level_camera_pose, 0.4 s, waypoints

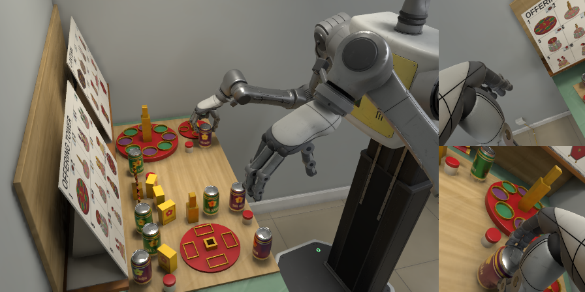R -24 852 1295, 0 100 0, -100 0 -2, 45, tips 14 20 134, 26 82 135, 7 81 135, -11 44 66. L 124 433 515, 0 100 0, 90 0 43, 104, tips 9 10 133, 25 -112 135, 7 -113 135, -11 -113 131. Base. Camera 948, 2 59 81, 100 -4 0
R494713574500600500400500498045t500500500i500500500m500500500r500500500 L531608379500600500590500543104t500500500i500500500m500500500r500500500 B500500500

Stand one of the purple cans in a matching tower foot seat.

R492708574500600500400500498031t501519496i499489498m500489497r500502495
